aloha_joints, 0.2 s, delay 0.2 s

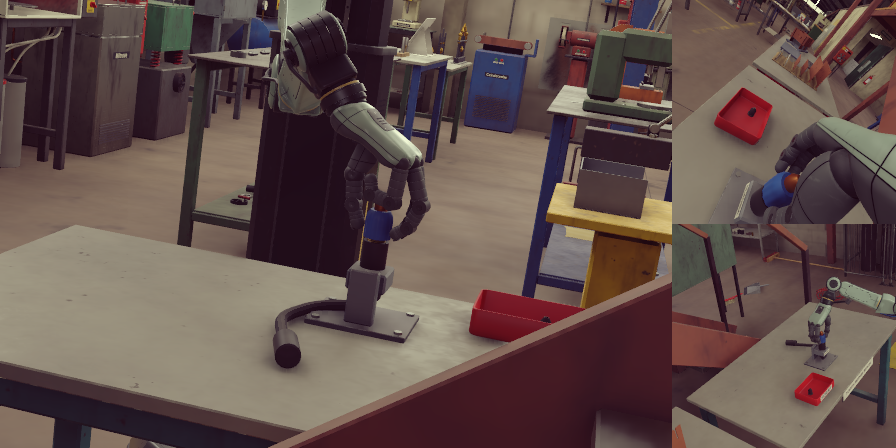R joints -26 56 56 32 -92 -55, 684 430 143, 0 0 -100, 4 100 0, 43, tips 19 25 148, 31 87 150, 8 88 150, -13 48 80. Torso joints 559. Camera 2093 900 458, -91 -35 -21, -38 92 13
[-0.462, 0.981, 0.976, 0.552, -1.603, -0.952, 0.38, 0.019, 0.025, 0.148, 0.031, 0.087, 0.150, 0.008, 0.088, 0.150, -0.013, 0.048, 0.080, 0.559]

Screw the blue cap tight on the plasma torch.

[-0.449, 1.162, 0.592, 0.641, -1.622, -1.339, 0.28, 0.019, 0.030, 0.148, 0.031, 0.081, 0.150, 0.008, 0.081, 0.150, -0.013, 0.048, 0.080, 0.559]
